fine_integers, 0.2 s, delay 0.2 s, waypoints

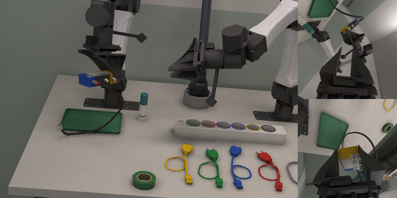R 234 -299 188, 25 -1 -97, 78 60 19, 60. L 293 -121 231, -23 -96 -18, 57 -28 77, 32. Camera 1625 -232 762, -91 3 -42, 0 100 8
23417,-29912,18750,13062,26000,1517,5950,29256,-12051,23129,17534,3892,-6549,3187

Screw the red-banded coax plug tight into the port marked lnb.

23760,-30886,13343,18255,24177,174,4955,29256,-12049,23129,17550,3899,-6567,3187
